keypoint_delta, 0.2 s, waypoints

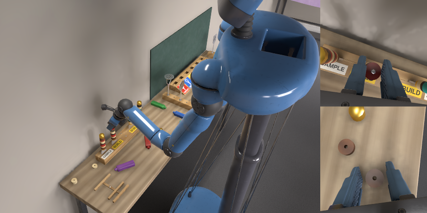R 367 1277 1667, 13 87 48, 97 0 -26, 41. L -237 1122 1172, -42 87 27, 40 -9 91, 27. Base. Camera 1296, 2 64 77, 100 -3 0

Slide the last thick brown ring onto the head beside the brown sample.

R501500500538500490461501510 L500500500490503476510498524 B500500500
